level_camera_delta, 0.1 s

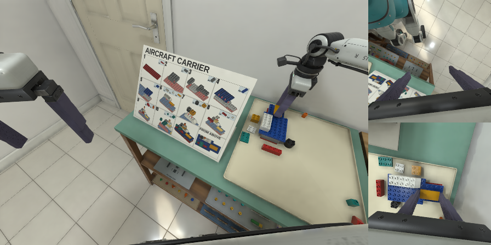R 405 439 441, 0 100 0, 48 0 88, 63. L -274 255 169, 0 100 0, -100 0 -9, 128. Base. Camera 498, 0 77 64, 100 0 0

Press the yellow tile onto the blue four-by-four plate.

R497503499500499500489 B500500500
